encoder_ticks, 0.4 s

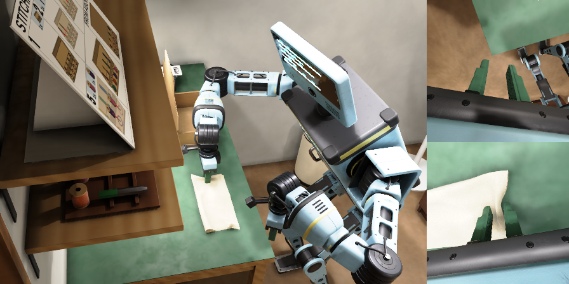R joints 118 32 -87 104 86 -89 79, 503 -115 13, 0 5 -100, -14 -99 -5, 20. L joints 130 58 -82 127 101 -98 33, 410 243 114, 0 0 -100, -60 -80 0, 30. Torso joints 311. Base. Camera 903 947 1255, -27 -68 -68, -95 32 5
3387,2415,1057,3227,3029,1040,2950,20,3524,2710,1110,3491,3196,930,2423,30,311,0,0,2048

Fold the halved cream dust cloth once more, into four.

3380,2402,1059,3221,3023,1051,2958,9,3524,2710,1110,3490,3196,930,2421,30,311,0,0,2048
